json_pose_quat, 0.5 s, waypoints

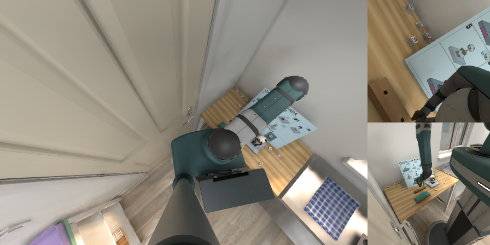R 256 -376 66, -13 -11 -98, 64 -77 0, 0, tips 15 37 124, 16 56 126, 6 44 69. Base. Camera -5 163 1027, 36 -6 -93, -17 -98 0
{"arm": {"position": [0.256, -0.376, 0.066], "rotation": [0.030, 0.936, 0.340, -0.082], "gripper": 0.000, "thumb": [0.015, 0.037, 0.124], "index": [0.016, 0.056, 0.126], "middle": [0.006, 0.044, 0.069]}, "base": [0.000, 0.000, 0.000]}

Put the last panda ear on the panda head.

{"arm": {"position": [0.222, -0.427, 0.142], "rotation": [0.029, 0.938, 0.336, -0.082], "thumb": [0.016, 0.042, 0.123], "index": [0.017, 0.052, 0.124]}}
